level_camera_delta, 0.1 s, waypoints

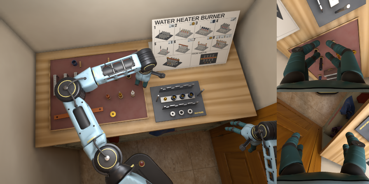R 462 942 88, 0 100 0, -68 0 73, 112, tips 19 -66 131, 19 66 131, -19 66 131, -19 -66 131. L 24 934 359, -3 100 2, -30 1 -95, 13, tips 19 15 131, 19 -15 131, -19 -15 131, -19 15 131. Base. Camera 1077, 0 95 30, 100 0 0

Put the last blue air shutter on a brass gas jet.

R500500500500500500500 L412503534501528504499t500499499i500500500m500500500r500500500 B500500500
